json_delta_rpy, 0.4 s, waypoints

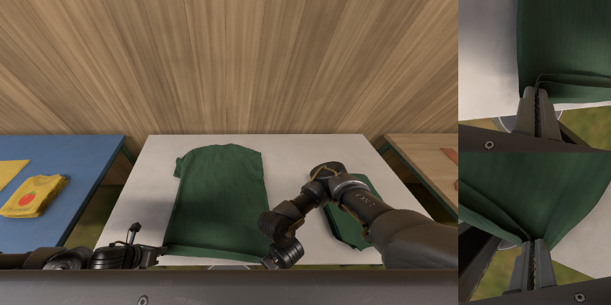R 194 -163 30, 0 0 -100, 64 -76 0, 4. L 219 256 64, 27 -34 -90, -16 -94 31, 3. Base. Head 0 50. Camera 127 0 756, 64 0 -77, 0 -100 0

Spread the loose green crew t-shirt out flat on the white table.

{"right": {"position": {"x": 0.0, "y": -0.2, "z": -0.5}, "rotation": {"roll": 0.0, "pitch": 0.1, "yaw": -0.1}, "grip": 0.00}, "left": {"position": {"x": -23.3, "y": 4.7, "z": -31.4}, "rotation": {"roll": -5.1, "pitch": -3.3, "yaw": 1.8}, "grip": 0.05}, "base": {"forward": -0.1, "left": 0.0, "turn_left": 0.0}}
